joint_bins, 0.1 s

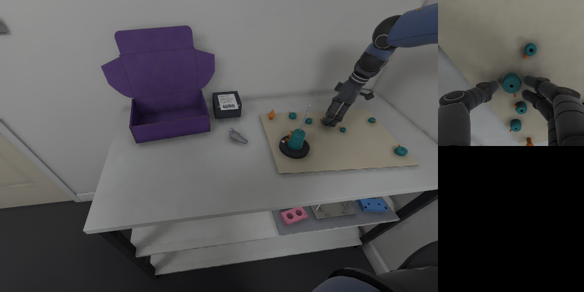R joints -38 121 14 98 -49 24 -22, 712 -629 40, 10 14 -98, -80 60 1, 44, tips 0 -34 177, 15 32 178, -15 33 178. Torso joints 577. Base. Camera 133 -25 593, 67 -14 -73, -21 -98 -1

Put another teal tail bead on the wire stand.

128 128 128 128 128 128 128 60 128 130 128 128 126 128 128 126 128 128 128 128 128
